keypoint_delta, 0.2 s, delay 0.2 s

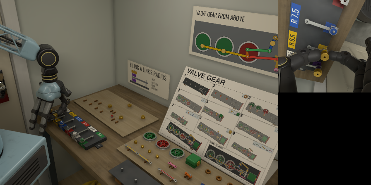R -356 578 934, 0 100 0, -52 0 -86, 13, tips 0 -19 157, 30 100 175, 0 17 159, -30 99 175. Base. Camera 612, 1 44 90, 100 -1 0

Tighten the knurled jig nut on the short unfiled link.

R499500501501499482500499517t500512494i500497501m500480489r500498501 B500500500
